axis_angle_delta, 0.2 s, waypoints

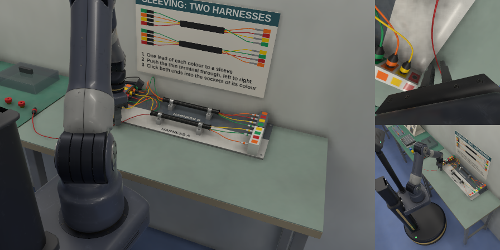R 440 213 20, -1 0 -100, -54 -84 0, 18. Base. Camera -380 -430 691, 76 34 -55, 44 -89 6

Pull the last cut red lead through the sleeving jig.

position: 0.1 0.0 -0.2; rotation: -0.71 0.71 -0.01 0.2; gripper: 0.0
base: 0.0 0.0 0.0
